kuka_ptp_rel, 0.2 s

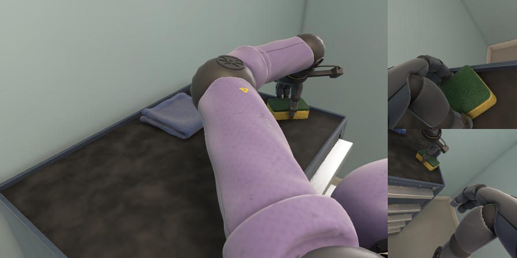R joints 124 40 -77 138 -92 100 -84, 372 -133 162, 0 0 -100, 100 0 0, 83, tips 17 -11 104, 26 92 107, 7 92 107. L joints 107 9 -101 63 71 -63 58, 682 39 27, 0 0 -100, -100 6 0, 59, tips 17 -3 106, 26 -78 107, 7 -78 107. Torso joints 292. Camera -2 353 407, 84 -8 -53, -11 -99 -2

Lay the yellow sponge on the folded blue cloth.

L: GRIP(41.4)
L: SET_thumb({thumb_x 0.2, thumb_y -3.5, thumb_z 0.3})
L: SET_index({index_x 0.0, index_y 1.0, index_z 0.0})
L: SET_middle({middle_x 0.0, middle_y -0.1, middle_z -0.1})
